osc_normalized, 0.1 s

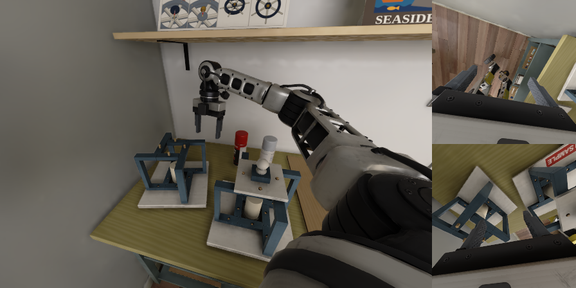R 503 -350 1097, -4 12 -99, -95 -32 0, 80. L 299 239 1077, 0 0 -100, 64 -77 0, 110. Base. Head -40 33. Camera 108 -57 1363, 64 -54 -55, -65 -76 0

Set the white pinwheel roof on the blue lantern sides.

[-0.056, -0.082, 0.014, 0.027, 0.004, -0.112, -0.45, 0.000, 0.000, 0.000, 0.000, 0.000, 0.000, -1.00, 0.000, 0.000, 0.000, 0.000, 0.000]
